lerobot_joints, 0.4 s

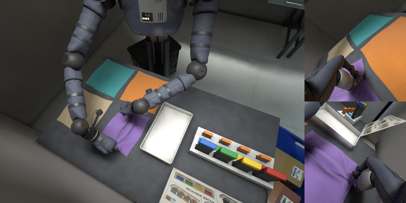R joints 54 29 -66 49 -82 52 115, 632 -198 38, 0 0 -100, 42 91 0, 0, tips 14 37 123, 23 47 125, 6 50 124, -10 43 56, -22 42 51. L joints 46 1 -69 64 76 -68 -67, 436 -129 41, 1 -1 -100, 43 90 0, 0, tips 13 -33 124, 22 -43 123, 7 -45 124, -10 -43 56, -22 -42 50. Torso joints 797. Base. Camera 820 72 891, -47 -9 -88, -7 100 -6
{"right_j1.pos": 54.1, "right_j2.pos": 29.2, "right_j3.pos": -66.1, "right_j4.pos": 49.1, "right_j5.pos": -82.1, "right_j6.pos": 52.3, "right_j7.pos": 115.3, "right_grip.pos": 0, "right_thumb_x.pos": 14.2, "right_thumb_y.pos": 36.8, "right_thumb_z.pos": 123.0, "right_index_x.pos": 22.6, "right_index_y.pos": 47.3, "right_index_z.pos": 124.7, "right_middle_x.pos": 6.3, "right_middle_y.pos": 50.2, "right_middle_z.pos": 124.0, "right_ring_x.pos": -9.9, "right_ring_y.pos": 43.3, "right_ring_z.pos": 55.9, "right_little_x.pos": -22.2, "right_little_y.pos": 42.1, "right_little_z.pos": 50.9, "left_j1.pos": 46.2, "left_j2.pos": 0.6, "left_j3.pos": -68.7, "left_j4.pos": 64.1, "left_j5.pos": 76.3, "left_j6.pos": -68.0, "left_j7.pos": -67.0, "left_grip.pos": 0, "left_thumb_x.pos": 12.7, "left_thumb_y.pos": -33.3, "left_thumb_z.pos": 124.1, "left_index_x.pos": 22.5, "left_index_y.pos": -43.4, "left_index_z.pos": 123.2, "left_middle_x.pos": 7.2, "left_middle_y.pos": -45.3, "left_middle_z.pos": 124.1, "left_ring_x.pos": -10.4, "left_ring_y.pos": -43.0, "left_ring_z.pos": 55.7, "left_little_x.pos": -21.8, "left_little_y.pos": -41.8, "left_little_z.pos": 50.4, "t1.pos": 796.5, "forward.pos": 0.0, "left.pos": 0.0, "turn_left.pos": 0.0}

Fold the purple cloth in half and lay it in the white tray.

{"right_j1.pos": 53.9, "right_j2.pos": 30.0, "right_j3.pos": -66.3, "right_j4.pos": 50.0, "right_j5.pos": -82.4, "right_j6.pos": 52.2, "right_j7.pos": 115.7, "right_grip.pos": 37, "right_thumb_x.pos": 14.4, "right_thumb_y.pos": 21.4, "right_thumb_z.pos": 124.1, "right_index_x.pos": 24.3, "right_index_y.pos": 72.6, "right_index_z.pos": 125.8, "right_middle_x.pos": 6.3, "right_middle_y.pos": 71.8, "right_middle_z.pos": 124.9, "right_ring_x.pos": -9.9, "right_ring_y.pos": 40.1, "right_ring_z.pos": 62.5, "right_little_x.pos": -20.6, "right_little_y.pos": 38.9, "right_little_z.pos": 56.5, "left_j1.pos": 46.2, "left_j2.pos": 0.6, "left_j3.pos": -68.7, "left_j4.pos": 64.1, "left_j5.pos": 76.3, "left_j6.pos": -68.0, "left_j7.pos": -67.0, "left_grip.pos": 0, "left_thumb_x.pos": 17.2, "left_thumb_y.pos": -55.8, "left_thumb_z.pos": 115.9, "left_index_x.pos": 19.9, "left_index_y.pos": -37.3, "left_index_z.pos": 120.0, "left_middle_x.pos": 4.7, "left_middle_y.pos": -37.2, "left_middle_z.pos": 119.6, "left_ring_x.pos": -10.5, "left_ring_y.pos": -42.7, "left_ring_z.pos": 55.8, "left_little_x.pos": -21.4, "left_little_y.pos": -41.8, "left_little_z.pos": 50.3, "t1.pos": 796.5, "forward.pos": 0.1, "left.pos": 0.0, "turn_left.pos": 0.0}
